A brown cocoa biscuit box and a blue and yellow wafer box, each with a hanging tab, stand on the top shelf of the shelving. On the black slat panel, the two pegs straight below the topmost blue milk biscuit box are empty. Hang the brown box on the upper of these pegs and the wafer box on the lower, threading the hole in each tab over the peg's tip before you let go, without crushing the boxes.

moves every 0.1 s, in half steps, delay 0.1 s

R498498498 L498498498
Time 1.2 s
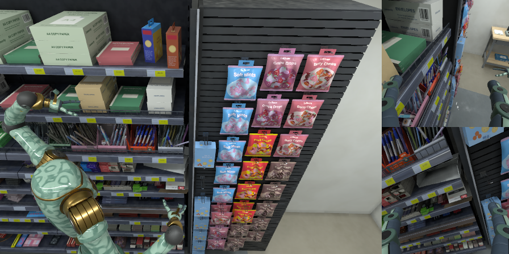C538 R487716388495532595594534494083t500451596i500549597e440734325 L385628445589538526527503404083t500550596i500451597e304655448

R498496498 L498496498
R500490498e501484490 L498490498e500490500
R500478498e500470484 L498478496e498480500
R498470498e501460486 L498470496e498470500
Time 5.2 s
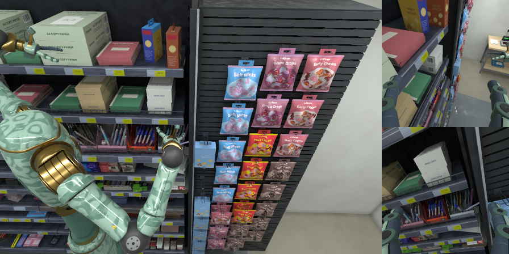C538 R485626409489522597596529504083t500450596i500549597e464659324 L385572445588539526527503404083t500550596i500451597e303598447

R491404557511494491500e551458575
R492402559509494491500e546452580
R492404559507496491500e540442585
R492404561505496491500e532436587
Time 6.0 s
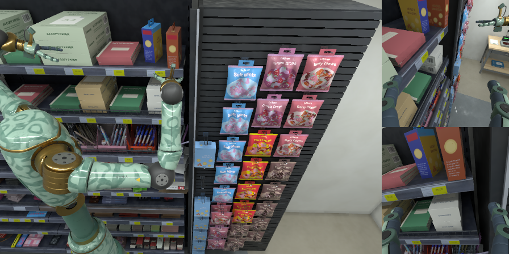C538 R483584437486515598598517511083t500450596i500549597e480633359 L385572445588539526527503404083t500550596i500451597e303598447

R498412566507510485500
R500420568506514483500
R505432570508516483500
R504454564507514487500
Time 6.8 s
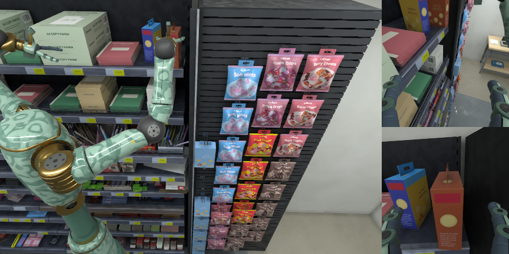C538 R484561464502509600600500498083t500450596i500549597e472607383 L384572445589539526527503404083t500550596i500451597e303598447

hold
hold
hold
hold
R497498492
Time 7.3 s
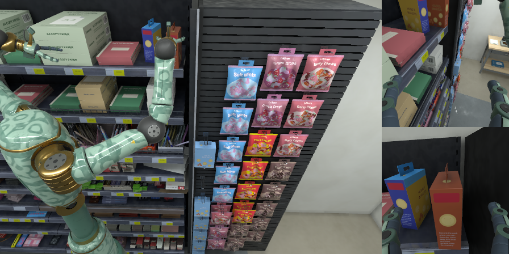C538 R484561463502508600600500498083t500450596i500549597e472607383 L384572445589539526527503404083t500550596i500451597e303598447

hold
hold
hold
hold
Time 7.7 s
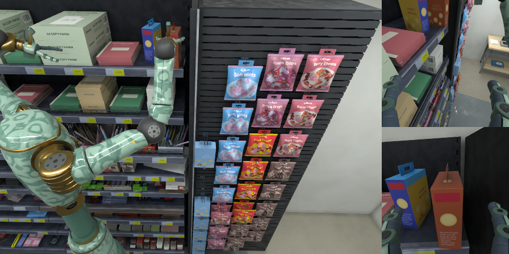C538 R484561463502509600600500498083t500450596i500549597e473607383 L384572445589539526527503404083t500550596i500451597e303598447

R502504524t500507500i500490500
R505510552t500512500i500488500
R504510564t500511500i500489500
R502506564t500509499i500490499
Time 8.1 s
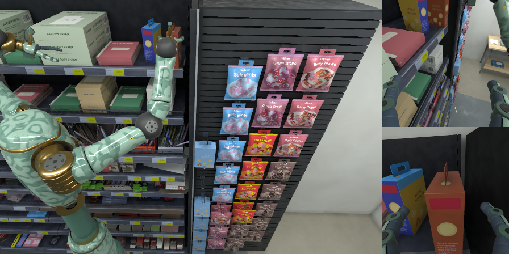C538 R485563471502509600600500498069t500459597i500539597e470606387 L385572445588539526527503404083t500550596i500451597e303598447

R499502552t500507500i500489500
R499502536t500506500i500489500
R499502514t500505500i500488500
R500500498t500506500i500495500
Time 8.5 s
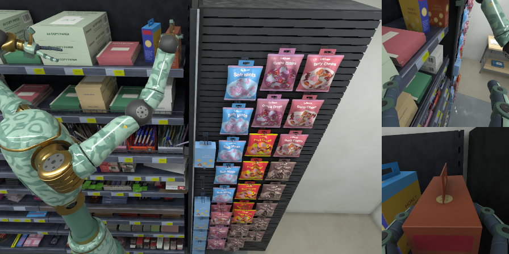C538 R485564483502509600600500498049t500468597i500528597e462600395 L384572445589538526527503404083t500550596i500451597e303598447

Rt500507500i500495500
Rt500499500i500495499
Rt500502500i500486497
Rt500507500i500480495
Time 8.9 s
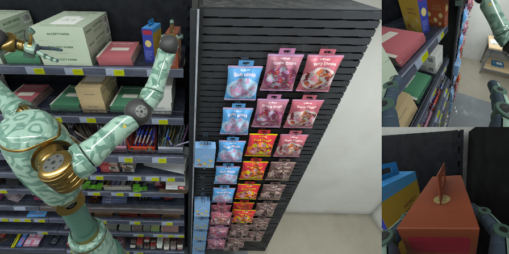C538 R485564482502509600600500498046t500469597i500526597e461599395 L384572445588539526527503404083t500550596i500451597e303598447

Rt500510499i500483496
Rt500514498i500482495
R499498490
hold
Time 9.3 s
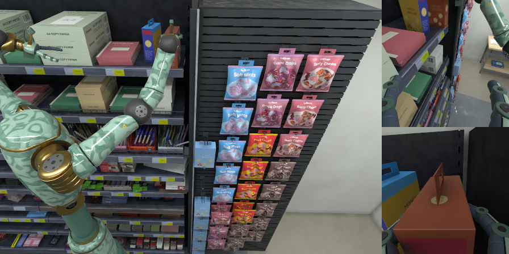C538 R485564483502509600600500498043t500469596i500523597e461599395 L384572445589538526527503404083t500550596i500451597e303598447

Rt500512499
R499500492
hold
hold
R498478484
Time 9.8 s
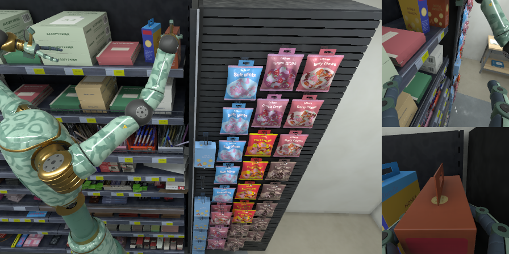C538 R485564482502509600600500498043t500470596i500523597e461600395 L384572445589539526527503404083t500550596i500451597e303598447

R495458470498500500500
R489458449496502500500
R485470431494506501500
R475488422488510501500e537520462
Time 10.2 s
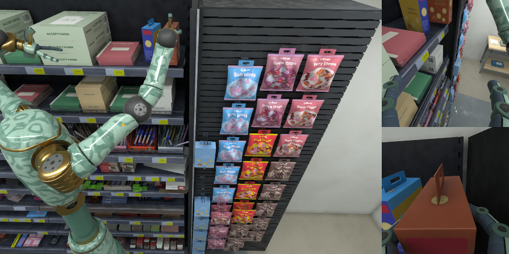C538 R484557477503510599600500497043t500470596i500523597e462596392 L384572445589539526527503404083t500550596i500451597e303598447

R460502419480516504500
R449516425474524504500
R441526433470532503500
R448538443474540500500
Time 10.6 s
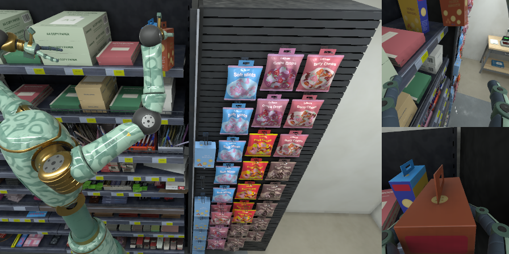C538 R477558460515524596599501484043t500470596i500523597e470599383 L385572445588539526527503404083t500550596i500451597e303598447

R463548453480546498500
R486556459489548495500
R505562465497550490500
R517566468501550488500
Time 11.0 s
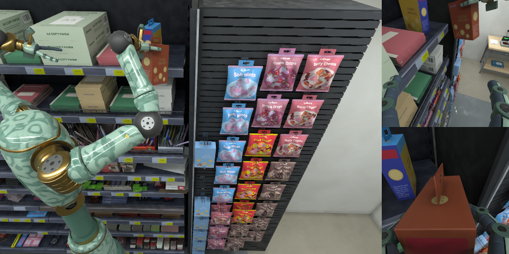C538 R470569450546537581588494453043t500470596i500523597e472599378 L384572445589538526527503404083t500550596i500451597e303598447

R527570469505548485500e514518481
R535578471511548485500e515510468
R542582472515546485500e513502465
R550586471519540484500e513506465
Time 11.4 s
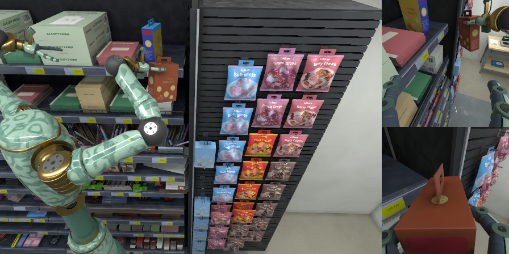C538 R476585444576528558563489423043t500470596i500523597e476602373 L384572445589539526527503404083t500550596i500451597e303598447

R555588471521536486500e511508469
R552582475521526490500e508504475
R548572477519518492500e504502482
R544566478518512494500e504502482
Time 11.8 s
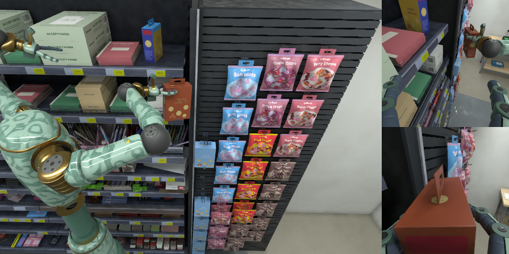C538 R486602439591513540541495409043t500470596i500523597e478603366 L384572445589539526527503404083t500550596i500451597e303598447

R540562480516508495500e501496488
R540562480516508497500e495478494
R544564478514506497500e488466505
R552574475510508499500e486468517
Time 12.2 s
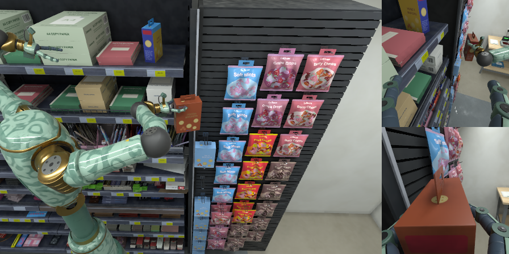C538 R498618434595503532532507406043t500470596i500523597e478601363 L384572445589539526527503404083t500550596i500451597e303598447

R560584472508510499500e489486529
R562586472500514502500e498514526
R558582474491518507500e506536522
R546566478485518507500
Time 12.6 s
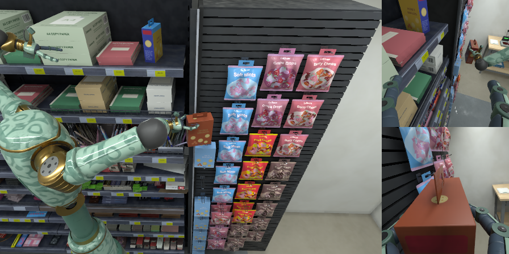C538 R509634430596501527527511404043t500470596i500523597e476599367 L384572445589539526527503404083t500550596i500451597e303598447

R532546481484516505500
R515524489490508505500e505522506
R502506496496502502500
hold
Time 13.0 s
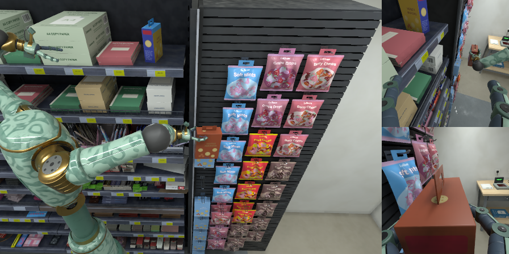C538 R518647426599507514514502401043t500470596i500523597e477605370 L385572445588539526527503404083t500550596i500451597e303598447

hold
R500498496
hold
R500500496 L500500496
R500504498e502514498 L500506496e500506500
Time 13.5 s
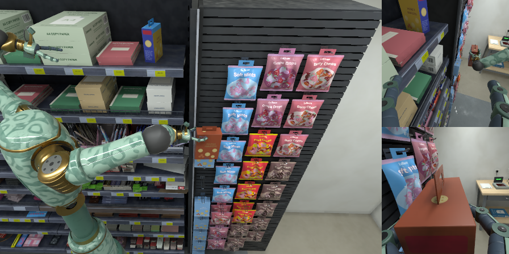C538 R518648426599508514514501401043t500470596i500523597e478605370 L384572445589539526527503404083t500550596i500451597e303598447

R498512498e504526496 L498514496e500514500
R498520496e503534494 L497520494e500520498
R500526496e503540494 L499526494e502528498
R500534496e502544496 L500534496e502534500
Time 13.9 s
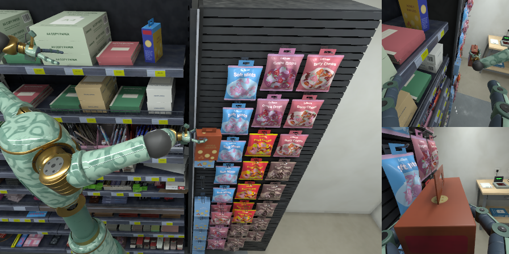C538 R518651426599508514514502401043t500470596i500523597e478610369 L384575445589539526527503404083t500550596i500451597e302601447

R500540496e502546500 L498540496e500540500
R498546496e500548502 L498546496e500546504
R498552496e500552504 L498552496e503552508
R500548496e500548504 L500550496e500548504
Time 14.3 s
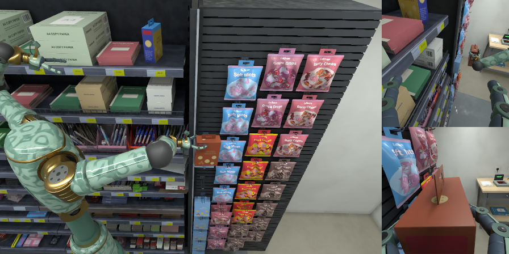C538 R518660426599508514514502401043t500470596i500523597e479621368 L384584445589538526527503404083t500550596i500451597e303610447

R500538496e500542502 L500542496e500540500
R498536496e500540502 L498536496e500538500
R498538496e500542504 L498538496e502540502
R500540498e500542504 L500540496e502540502
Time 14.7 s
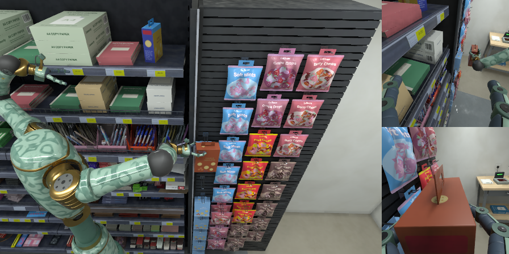C538 R518670426599508514514502401043t500470596i500523597e479630368 L384594445589539526527503404083t500550596i500451597e303621448

R500536498e500540502 L500538496e500538500
R500534496e500538502 L498536496e500536498
R500534496e500538502 L498534496e500536498
R498538496e500542502 L500538496e502538500
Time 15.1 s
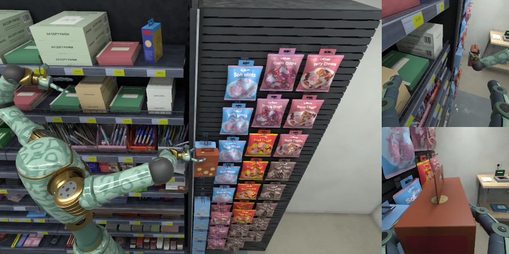C538 R518679426599508514514501401043t500470596i500523597e479639368 L384603445589539526527503404083t500550596i500451597e303629448

R498542496e500546502 L500542496e502542502
R500540498e500544502 L498540496e500542500
R500540498e500542504 L498542498e500542500
R498538496e500540502 L500540496e500540502
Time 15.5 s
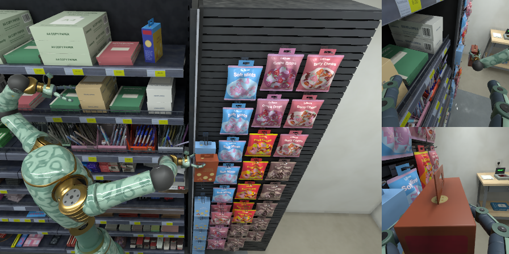C538 R518688426599508514514501401043t500470596i500523597e479649368 L384612445589539526527503404083t500550596i500451597e303639448

R498538496e500540502 L500538496e502538502
R500536496e500540502 L500536496e500538500
R500538498e500542502 L498538496e500540500
R500538498e500542502 L498538496e500540500
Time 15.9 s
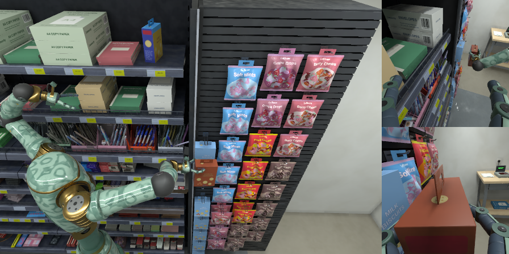C538 R518696426599508514514502401043t500470596i500523597e479657368 L385620445589539526527503404083t500550596i500451597e303648448

R500538496e500542502 L500540496e502540500
R498542496e500544502 L500544496e502544502
R498544496e500544504 L498542496e500544502
R500540498e500542504 L498538498e500540502
